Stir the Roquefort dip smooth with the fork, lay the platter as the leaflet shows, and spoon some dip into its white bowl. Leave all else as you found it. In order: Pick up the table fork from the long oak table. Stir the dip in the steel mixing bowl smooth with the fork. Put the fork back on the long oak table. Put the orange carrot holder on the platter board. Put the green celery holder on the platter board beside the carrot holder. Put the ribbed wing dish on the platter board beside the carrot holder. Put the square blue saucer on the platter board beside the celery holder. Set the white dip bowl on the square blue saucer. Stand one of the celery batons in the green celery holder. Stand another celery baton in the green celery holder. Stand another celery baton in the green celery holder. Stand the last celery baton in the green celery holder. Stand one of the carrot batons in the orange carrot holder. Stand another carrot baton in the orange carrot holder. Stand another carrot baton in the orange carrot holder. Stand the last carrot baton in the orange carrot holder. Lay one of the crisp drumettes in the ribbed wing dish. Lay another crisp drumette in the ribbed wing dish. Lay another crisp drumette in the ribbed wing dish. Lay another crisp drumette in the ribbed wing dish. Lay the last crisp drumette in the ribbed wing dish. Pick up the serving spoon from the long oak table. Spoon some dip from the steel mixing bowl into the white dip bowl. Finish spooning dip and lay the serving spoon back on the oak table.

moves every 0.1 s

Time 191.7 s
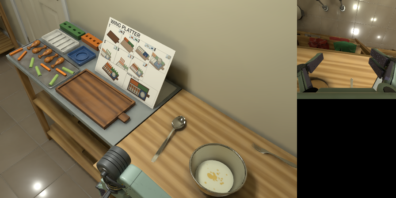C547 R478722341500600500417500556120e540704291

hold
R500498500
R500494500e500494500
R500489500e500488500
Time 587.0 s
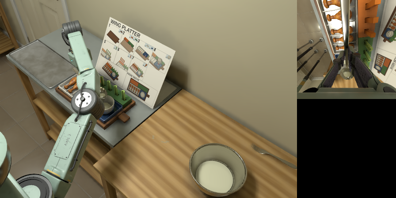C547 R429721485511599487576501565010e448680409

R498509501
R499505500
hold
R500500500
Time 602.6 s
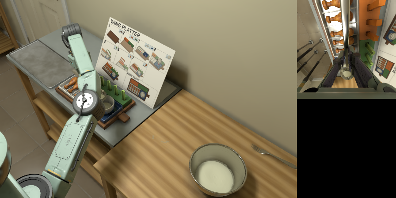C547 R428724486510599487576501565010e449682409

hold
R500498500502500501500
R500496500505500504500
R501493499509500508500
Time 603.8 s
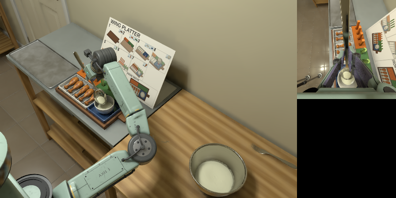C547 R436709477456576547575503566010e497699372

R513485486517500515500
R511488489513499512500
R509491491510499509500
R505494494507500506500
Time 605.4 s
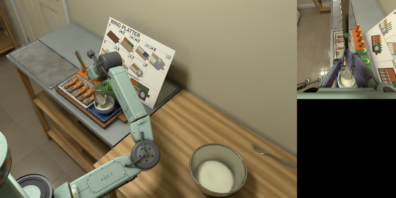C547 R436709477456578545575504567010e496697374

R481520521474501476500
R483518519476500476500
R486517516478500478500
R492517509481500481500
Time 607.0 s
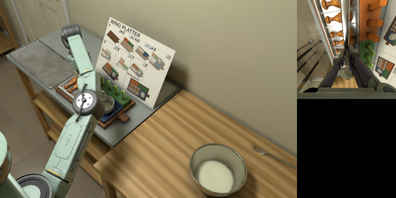C547 R428725486511599487576501565010e449682409

R506485496499497500500
R518488487499490499500
R532498477500482499500
R546505469500475500500
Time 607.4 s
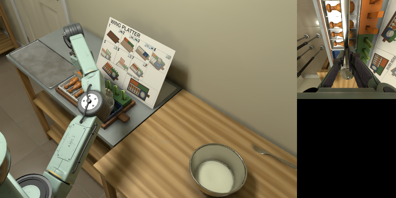C547 R435721481514598489565499576010e458679404

R553507464499471501500
R556508461499468500500
R555509461499468500500
R557509461499468500500e547508449
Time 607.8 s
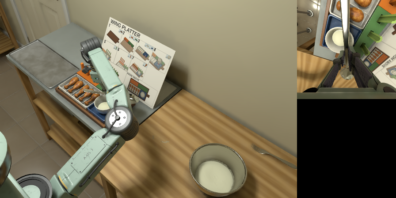C547 R459725465518598496525499597010e482679385

R555508462499469500500e541511447
R556509461499468499500
R554509462499469499500
R555508462499469499500
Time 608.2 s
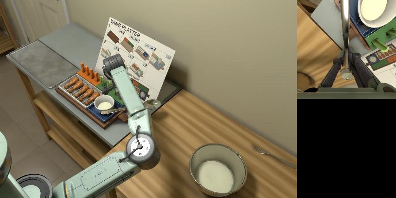C547 R483729449518598504478500597010e499684361

R555508462500469500500
R556509461500468500500
R555509462500469499500
R550508465499471499500
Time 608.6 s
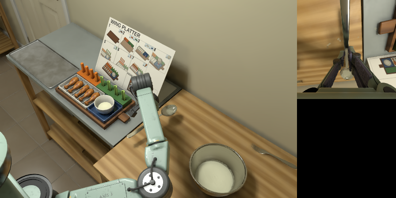C547 R507732433514598513436499577010e506691337

R543510469499475499500
R531520478500482499500
R518531487500489499500
R507529496
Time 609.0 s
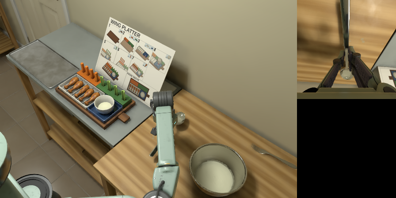C547 R521741423511598516417500556010e508698325

R502522499
R499515500
R499510500e501511499
R500505500e500508498
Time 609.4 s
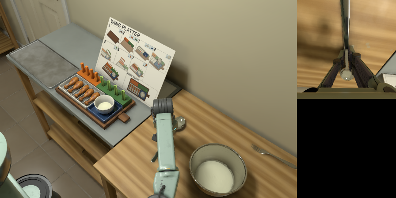C547 R521748423512598516417501556010e508703324

Re500502500
hold
hold
hold
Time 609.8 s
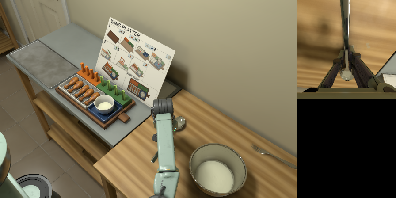C547 R521748423511598516417500556010e508703324

R500500500
hold
hold
hold
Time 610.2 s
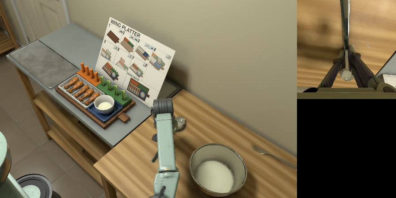C547 R521748423511598516417500556010e508703324

hold
R500501500500500500520
hold
hold
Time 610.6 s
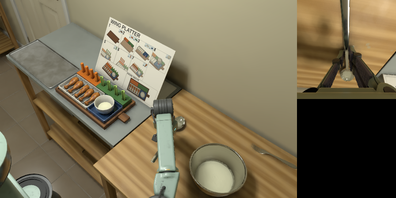C547 R521748423511598516417500556017e508703324

hold
hold
hold
hold
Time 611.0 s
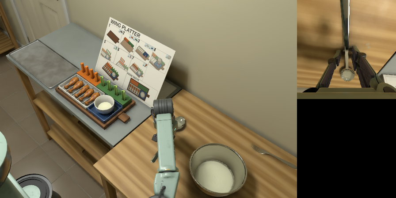C547 R521748423511598516417500556030e508703324

hold
R500495500
R500486500
R500471500500499501500
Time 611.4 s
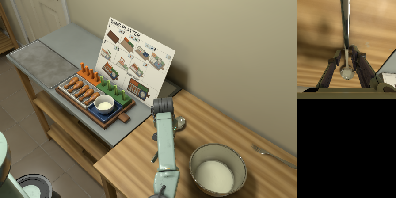C547 R521746423511598516417500556030e508702324

R499453500
R500444500500500500500
R500446500
R500457500
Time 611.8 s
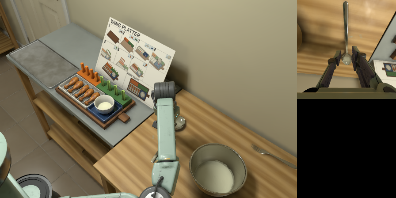C547 R521724423511598516417500555030e507691327

R500472501
R500485501
hold
hold
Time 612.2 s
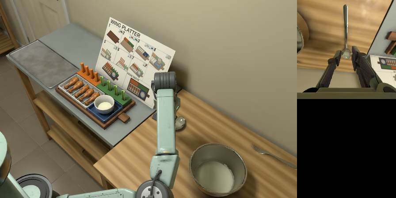C547 R521716423511598516417500555030e506686328

hold
hold
hold
hold
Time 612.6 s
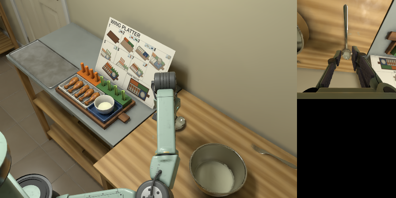C547 R521716423511598516417500555030e506686328

hold
hold
hold
hold
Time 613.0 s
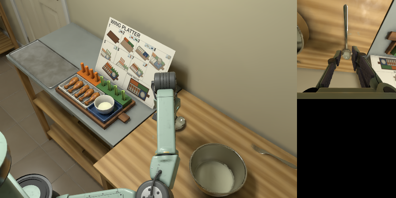C547 R521716423511598516417500555030e506686328

hold
hold
hold
hold
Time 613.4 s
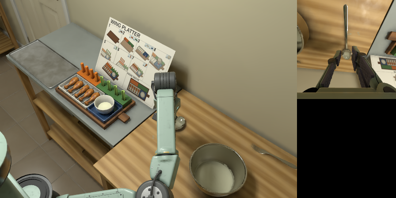C547 R521716423511598516417500555030e506686328

hold
hold
hold
hold
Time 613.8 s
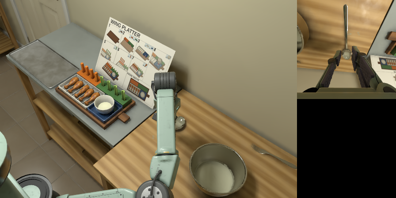C547 R521716423511598516417500555030e506686328

done
